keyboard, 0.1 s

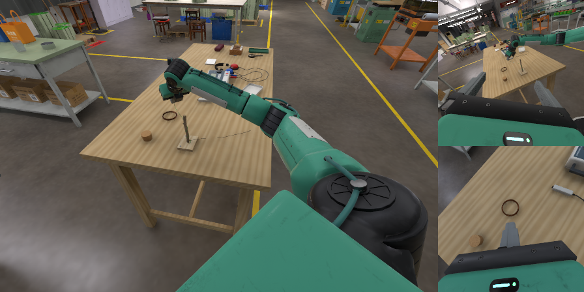R -200 429 735, -30 79 53, 86 -1 51, 0. L -397 207 205, 42 25 87, 76 42 -49, 110. Camera 579, 0 69 72, 100 0 0

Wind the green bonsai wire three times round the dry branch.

R> a17 s19 q2
